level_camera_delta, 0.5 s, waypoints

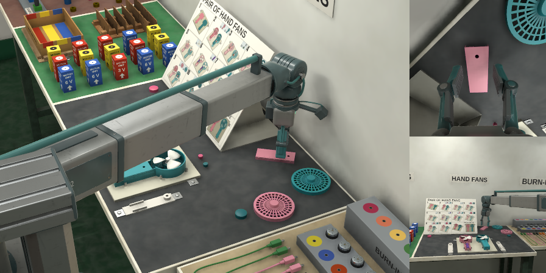R 191 1047 1437, -1 100 0, -20 -1 -98, 48. Camera 1084, -1 58 82, 100 1 0

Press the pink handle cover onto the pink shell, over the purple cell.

R500510500500500500499
